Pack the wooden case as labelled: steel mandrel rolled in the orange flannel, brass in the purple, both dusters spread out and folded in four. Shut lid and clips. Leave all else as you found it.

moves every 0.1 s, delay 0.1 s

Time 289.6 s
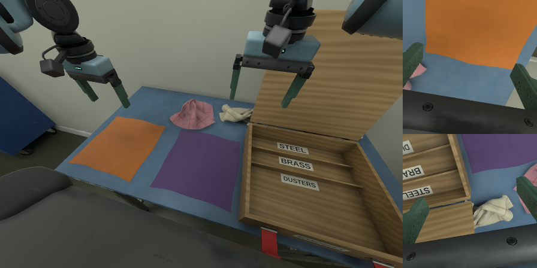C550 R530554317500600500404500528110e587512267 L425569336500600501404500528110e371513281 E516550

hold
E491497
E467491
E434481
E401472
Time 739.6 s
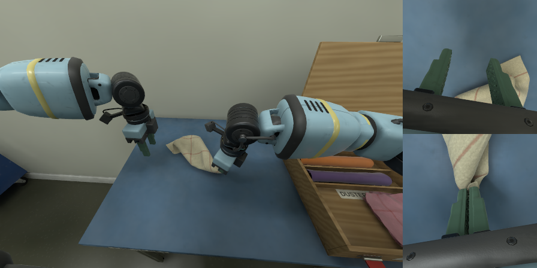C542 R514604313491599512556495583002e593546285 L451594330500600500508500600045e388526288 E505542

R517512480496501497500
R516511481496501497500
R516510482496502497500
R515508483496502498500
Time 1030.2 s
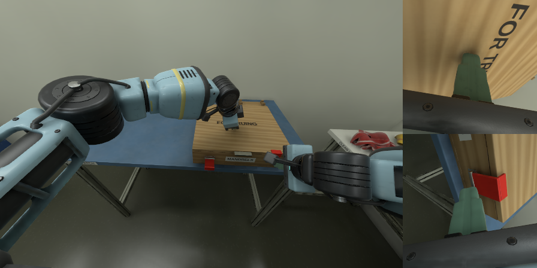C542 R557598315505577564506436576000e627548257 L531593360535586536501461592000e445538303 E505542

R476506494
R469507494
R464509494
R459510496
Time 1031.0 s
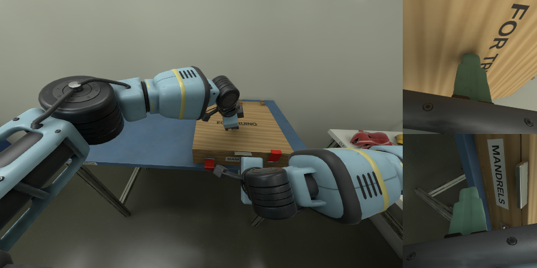C542 R527605312505577564506436577000e602553280 L531593360535586536501461592000e445538303 E505542

R458510501
R465508502
R471506503
R478505503501500500500
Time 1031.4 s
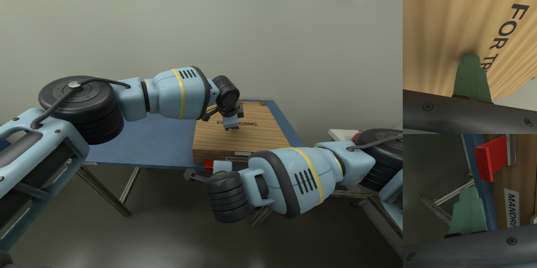C542 R510609312505577564506436577000e583557289 L531593360535586536501461592000e445538303 E505542

R483504503
R488503502
R493501502
R497501502
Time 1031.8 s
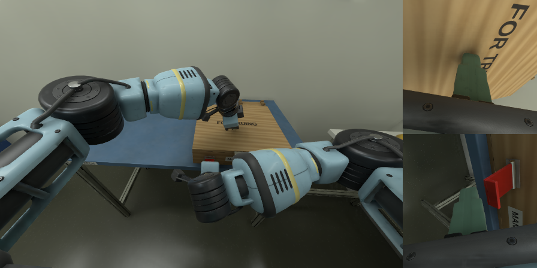C542 R503610313506576564506436576000e575559291 L531593360535586536501461592000e445538303 E505542

R499501501
hold
hold
R501501502
R502503504
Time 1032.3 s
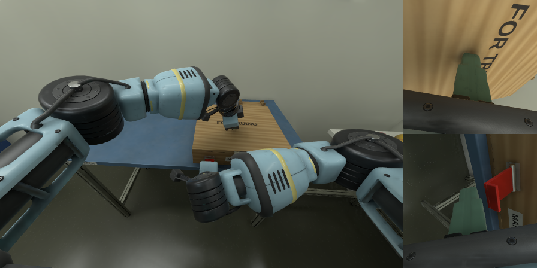C542 R503611313505576564506436576000e574559291 L531593360535586536501461592000e445538303 E505542

R502504505
R502502506
R502498506
R501494505
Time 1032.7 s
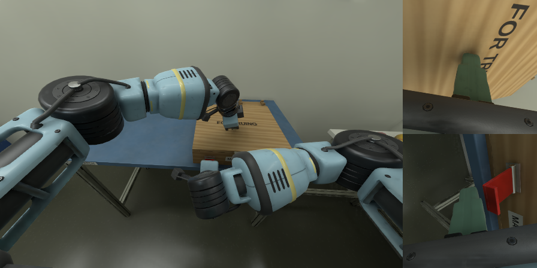C542 R503611315505576564506436576000e575559291 L531593360535586536501461592000e445538303 E505542

R500492504
R500490503
R500488505
R500489506
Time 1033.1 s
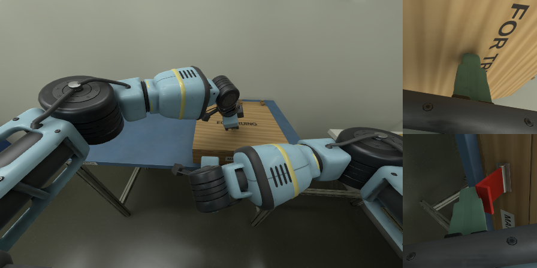C542 R503608316505577564506436576000e576556291 L531593360535586536501461592000e445538303 E505542

R501489507
R501490507
R501490507
R501491508
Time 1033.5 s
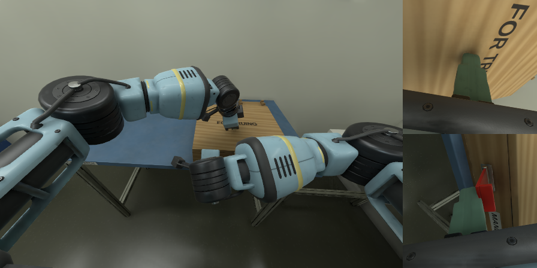C542 R504603319505576564506436576000e576554291 L531593360535586536501461592000e445538303 E505542

R501492509
R501493508
R501495507
R500496507
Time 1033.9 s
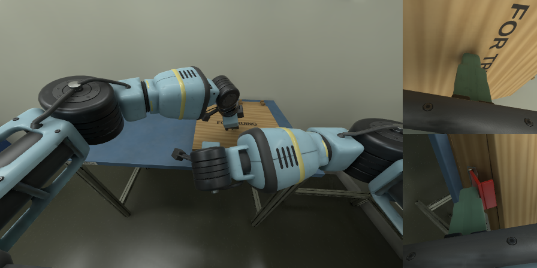C542 R504599322505576564506436576000e577552291 L531593360535586536501461592000e445538303 E505542

R500497507
R501497506
R501498506
R500500506
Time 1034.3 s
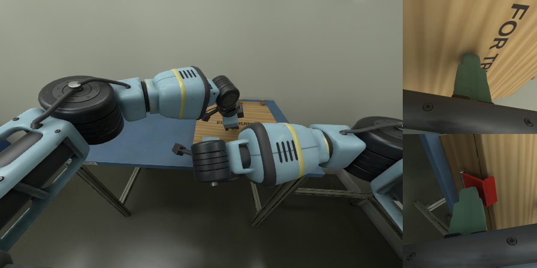C542 R504598324505576564506435576000e577551291 L531593360535586536501461592000e445538303 E505542

R500500506
R500500507
R500500508
R501500508
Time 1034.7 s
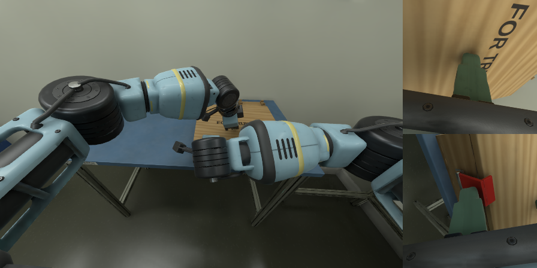C542 R504598325505577564506436577000e577551291 L531593360535586536501461592000e445538303 E505542

R501500508
R501500508
hold
L501506499
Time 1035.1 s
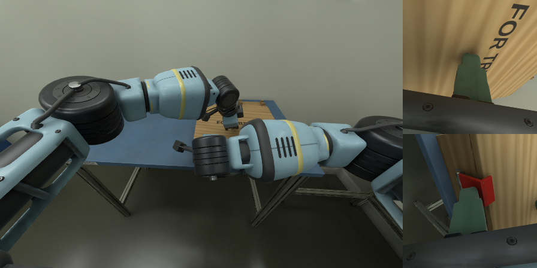C542 R504598326505577563506436577000e577551291 L531593361535586537501461592000e445538303 E505542

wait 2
R502500507 L501507498
hold
R502500508 L501508497
R502500509
R502500509 L501508497
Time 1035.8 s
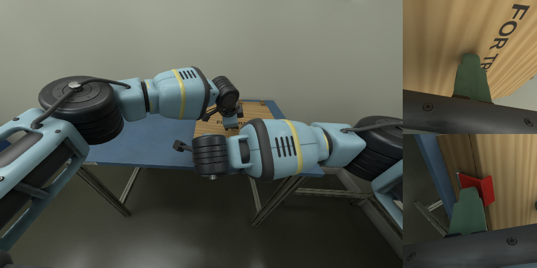C542 R504598326505577563506436577000e577551291 L531593361535586537501460592000e445538303 E505542

R502501509
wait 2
R502501506
R502501505
R502501502 L501508499
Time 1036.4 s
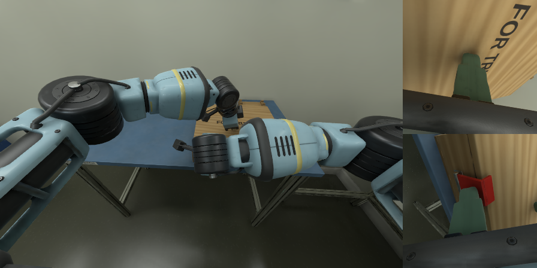C542 R504598327505577564506436577000e577551291 L531593361535586537501460592000e445538303 E505542

R502501499 L501507500
R501500496 L501505500
R500500492 L500503500
R498500490 L500497500
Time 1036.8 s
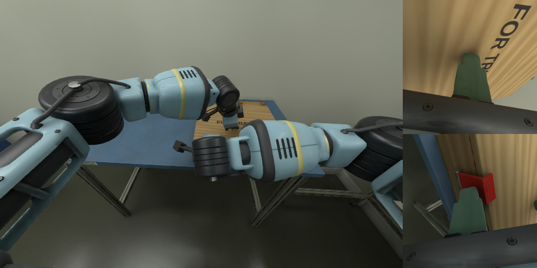C542 R504598326505576564506436576000e578551291 L531593360535586536501461592000e445538303 E505542

R498500490 L499492499
R498499491 L499490499
R499499493 L499491499
hold
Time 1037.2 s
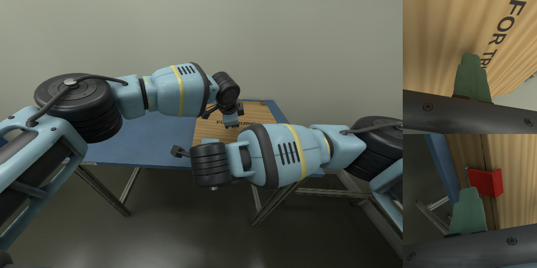C542 R503597321505576564506435576000e576551291 L531590360535587536501462592000e445537302 E505542

hold
L500500500
hold
R500500499499500500510 L500499500500500500510
R501498498499500500507 L498496499499500500507
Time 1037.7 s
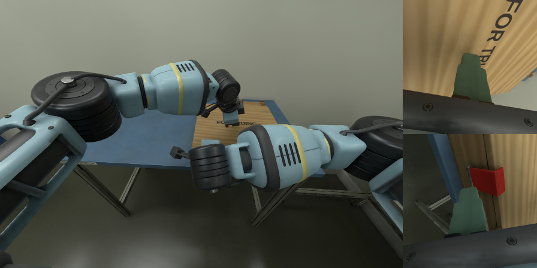C542 R503597320505576564506435576000e576551291 L531589359535587536501462592000e444536302 E505542

R504495496499500500512e504493499 L494492499499500501510
R507491493498500500500 L489488498498500502500
R511489491497500501514 L486485496498500502516
R515489491497500501500 L480486494497500503500
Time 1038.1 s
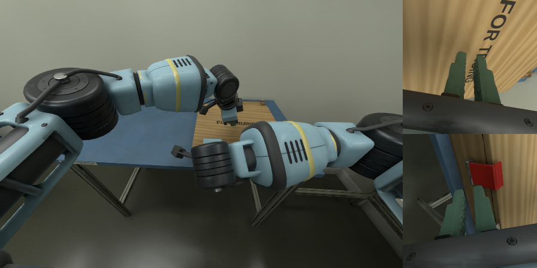C542 R505595319505578563506437577012e578549291 L528585359534588534502463593012e443534302 E505542

R519488491496500500513 L475486493496500504512e483487499
R524488491495500500500 L470489491496500504500e478485498
R529489491495500501513 L465492489495500504513
R534490491495500501500 L459494487495500505500
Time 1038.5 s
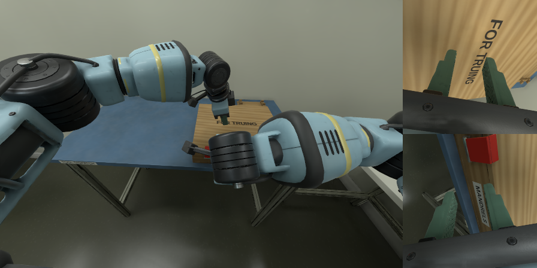C542 R513590315505581558506441581035e587546288 L518579356529591530503468595034e434529302 E505542

R538490491494500500512 L456493486495500505513
R542491491494500500500 L452494485494500505500e462492493
R544492492494501500514 L450495484494500505513e461493491
R545492492494501500500 L449496483495500505500e461493489
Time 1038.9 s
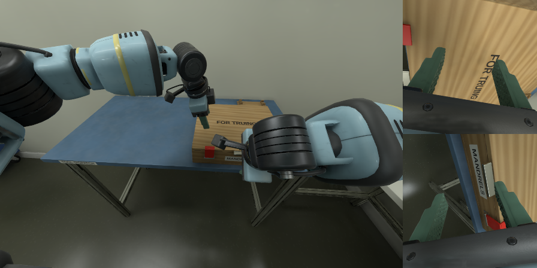C542 R532585310504586551507449586066e608544276 L496576349522595522505476597067e415525299 E505542

R543493492494500501510 L449498484495500505510e462497488
R542494493495500501500 L451499485495500505500e465498487
R540495494495500500506 L453500485495500505507e468500487
R539495494495500500500 L455500487495500505500e470500486
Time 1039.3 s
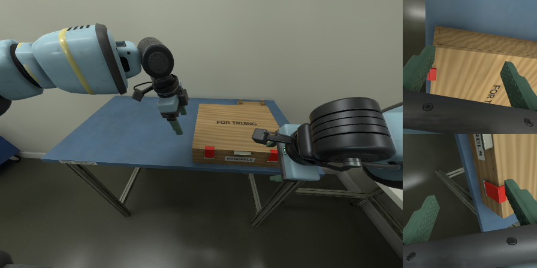C542 R549583307503589545507455589083e620544264 L477576343516597516507483598083e402524294 E505542

R538495494496500500507 L455502487495500505506e471501485
R538496495496500500500 L455503487495500505500e473502485
R537496495496500500506 L455503487495500504507e473504484
R537496495496501501500 L456504488495500504500e474504483
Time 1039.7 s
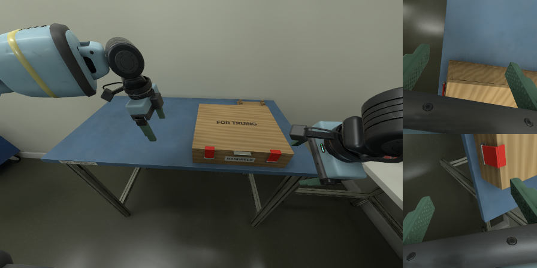C542 R565581304503592539507461592096e631544250 L457576337509599510508490599096e389524288 E505542

R536497495496501501505 L457505488495500505505
R534498496496500500500 L460505489496500504500
R530499496497500500503 L464505490497500504500
R523499497498500500500 L472504492497500503500
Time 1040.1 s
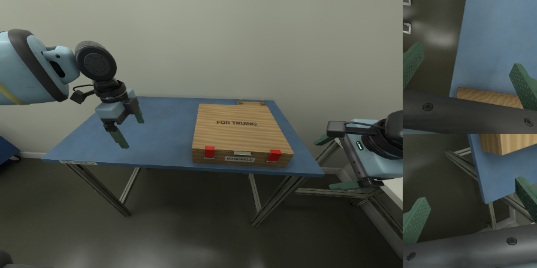C542 R582579302502594533508467594110e637545234 L437578331503600503508497600108e376527279 E505542

R516500498498500500500 L481503495498500502500
R508500500 L490502498
R503500500
hold
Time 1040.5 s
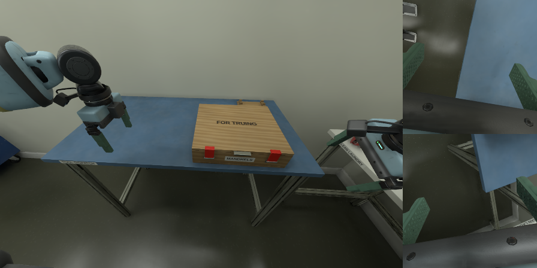C542 R588579301502595531508469595110e638546231 L429580330500600500508500600108e373529277 E505542

hold
hold
hold
hold
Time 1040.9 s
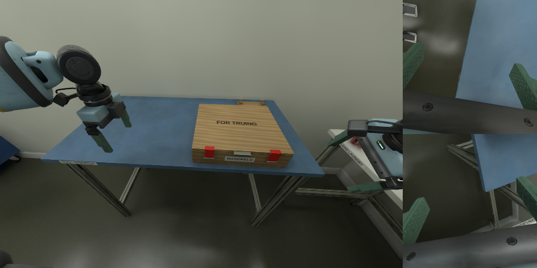C542 R588579301502595531508469595110e638546231 L430580330500600500508500600108e373529277 E505542

hold
hold
hold
hold
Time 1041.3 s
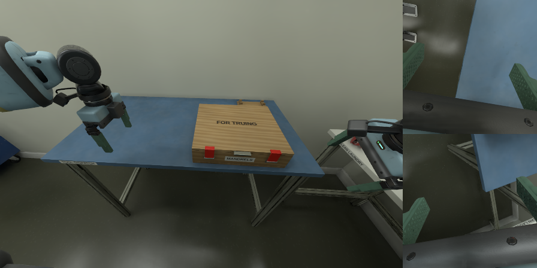C542 R588579301502595531508469595110e638546231 L430580330500600500508500600108e373529277 E505542

done
